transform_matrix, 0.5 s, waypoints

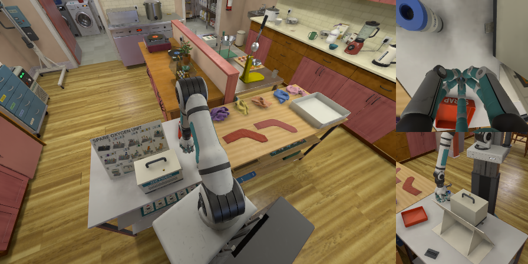R 518 -172 94, -1 1 -100, 99 17 -1, 19, tips 0 -18 146, 16 -5 146, 10 14 147, -11 14 147, -18 -6 147. Base. Camera 4 138 1018, 50 -39 -77, -62 -79 0
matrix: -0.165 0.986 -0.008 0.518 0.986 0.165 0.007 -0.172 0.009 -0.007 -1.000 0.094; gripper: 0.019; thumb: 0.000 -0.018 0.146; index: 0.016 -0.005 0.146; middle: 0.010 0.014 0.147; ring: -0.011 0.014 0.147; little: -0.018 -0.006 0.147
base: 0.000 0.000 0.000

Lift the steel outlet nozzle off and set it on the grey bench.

matrix: -0.121 0.993 -0.001 0.531 0.993 0.121 0.001 -0.179 0.001 -0.001 -1.000 0.019; gripper: 0.004; thumb: 0.000 -0.002 0.137; index: -0.004 0.001 0.134; middle: -0.006 -0.003 0.133; ring: 0.005 -0.004 0.132; little: 0.006 -0.001 0.132
